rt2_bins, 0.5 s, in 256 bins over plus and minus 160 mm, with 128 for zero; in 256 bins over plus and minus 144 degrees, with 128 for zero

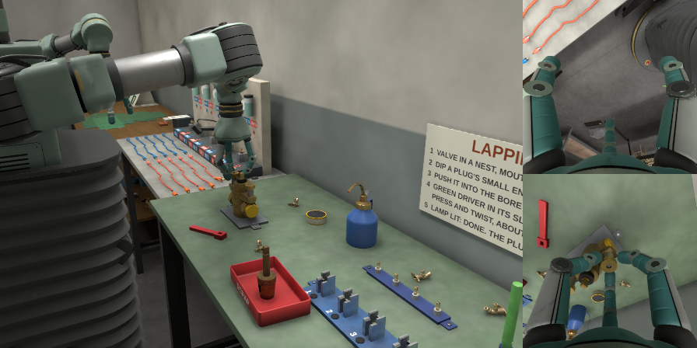R 498 46 105, 0 0 -100, 91 41 0, 28, tips 0 -22 147, 19 11 146, -19 11 147. L 248 409 221, 0 0 -100, 0 -100 0, 142, tips 0 82 147, 71 -41 147, -71 -41 147. Base. Camera 104 -958 468, 40 86 -32, 90 -43 -3

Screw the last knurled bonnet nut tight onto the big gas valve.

0 128 128 128 128 128 121 243 128 132 128 123 126 128 131 126 128 128 128 128 128 128 128 0 128 128 128 128 128 128 128 128 128 128 128 128
